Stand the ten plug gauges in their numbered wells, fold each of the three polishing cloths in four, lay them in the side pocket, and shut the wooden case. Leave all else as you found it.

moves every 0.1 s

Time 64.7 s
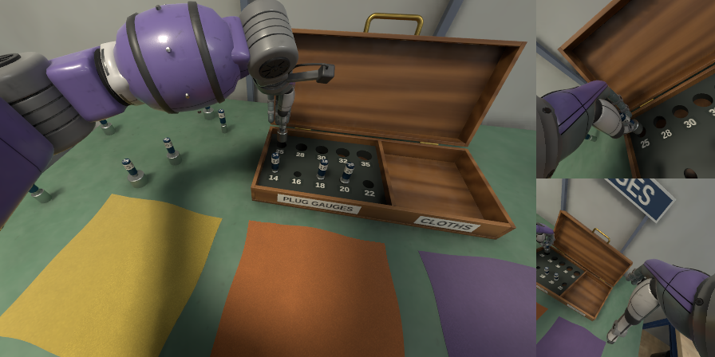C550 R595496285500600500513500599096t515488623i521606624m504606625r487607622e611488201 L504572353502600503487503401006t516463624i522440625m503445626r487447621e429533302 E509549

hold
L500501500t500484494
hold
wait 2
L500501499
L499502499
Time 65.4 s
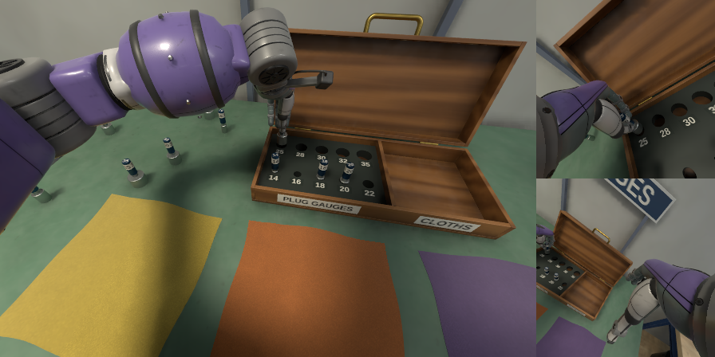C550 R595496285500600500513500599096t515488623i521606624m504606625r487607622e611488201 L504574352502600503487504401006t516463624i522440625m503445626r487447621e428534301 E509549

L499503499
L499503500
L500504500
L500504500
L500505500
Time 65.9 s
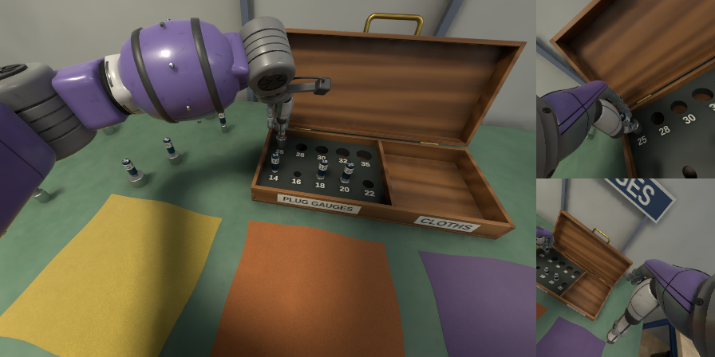C550 R595496285500600500513500599096t515488623i521606624m504606625r487607622e611488201 L504576352502600503487504401006t516463624i522440625m503445626r487447621e428535301 E509549

L500505500
L500505500
L500504500i498513495
L500504500
L500505500
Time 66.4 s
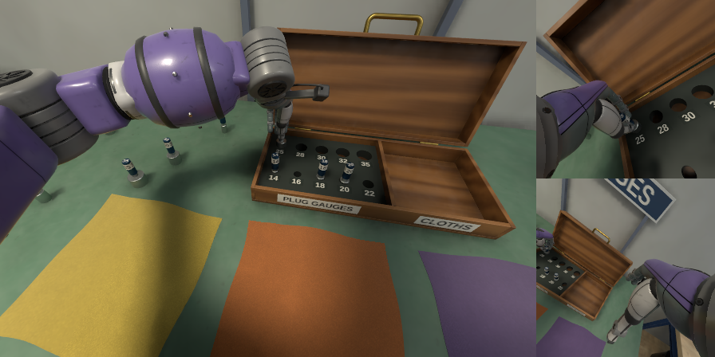C550 R595496285500600500513500599096t515488623i521606624m504606625r487607622e611488201 L504579352502600503487503401006t516463624i520440625m503445625r487447621e428537301 E509549

L500506500
L500505500
L500505500
L500505500
hold
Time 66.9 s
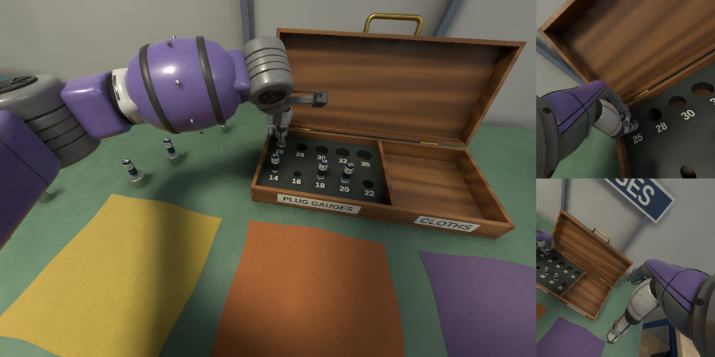C550 R595496285500600500513500599096t515488623i521606624m504606625r487607622e611488201 L504581353502600504487504401006t516464624i520440625m503446625r487447621e428538301 E509549

L500499500
hold
hold
hold
L500500500
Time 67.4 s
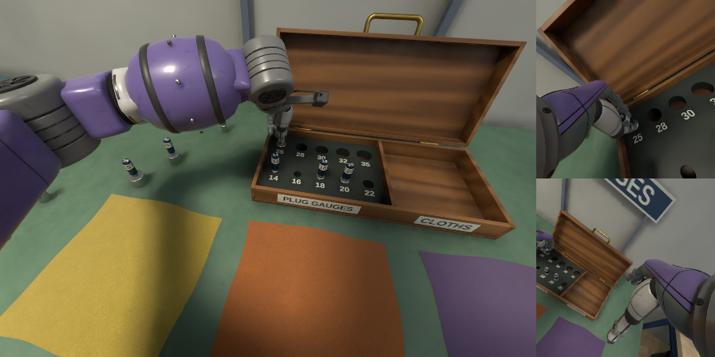C550 R595496285500600500513500599096t515488623i521606624m504606625r487607622e611488201 L504581352502600503487504401006t516464624i520440625m503445625r487447621e428538301 E509549

hold
Lt499492498i500506498m501503499
Lt500499500i500500501m500501500
Lt500501500i500499500m500499500r500499500
Lt500501500i500499500m500498500r500498500
Lt500502499i500498499m500497499r500497500
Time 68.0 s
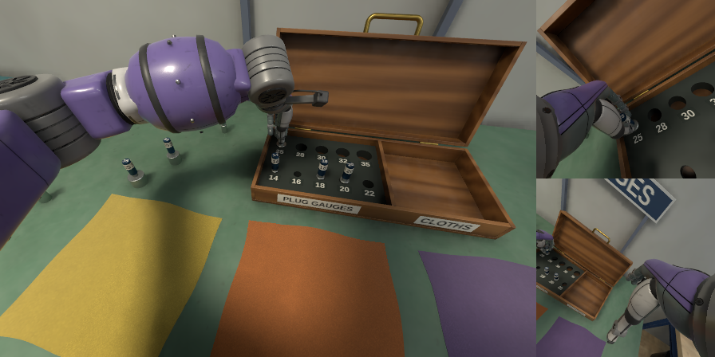C550 R595496285500600500513500599096t515488623i521606624m504606625r487607622e611488201 L504581352502600503487504401010t516466625i521438626m503444626r487446621e428538301 E509549

Lt500502500i500497500m500497500r500496500
Lt499509500i500491500m500488500r500489500
Lt499513500i500487500m500487500r500485500
Lt499513500i500488500m500487500
Li500495500m500491500r500489501
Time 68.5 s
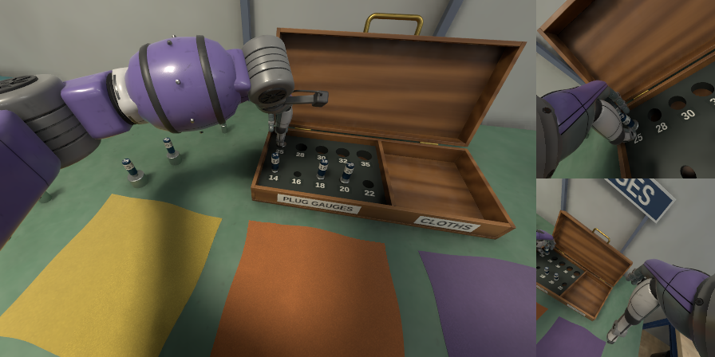C550 R595496285500600500513500599096t515488623i521606624m504606625r487607622e611488201 L504581352502600503487504401032t515476624i521427625m503431625r487433621e428538301 E509549

hold
Li500501500m501498500
Lr500498500
hold
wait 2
L500495500
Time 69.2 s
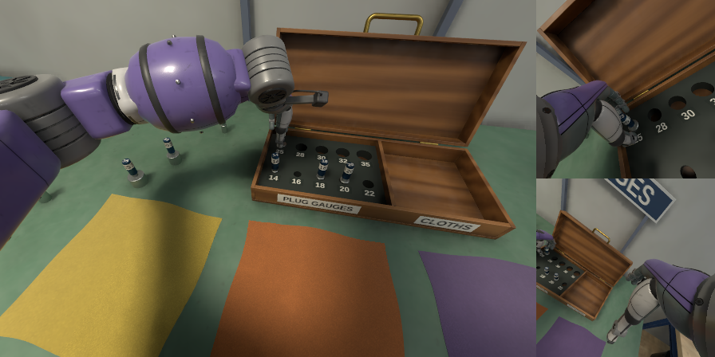C550 R595496285500600500513500599096t515488623i521606624m504606625r487607622e611488201 L504581352502600503487504401043t515482624i521424626m504425626r487424622e428538301 E509549

L500489500
L500482500
L498477500
L490474502
L479474505500500501500
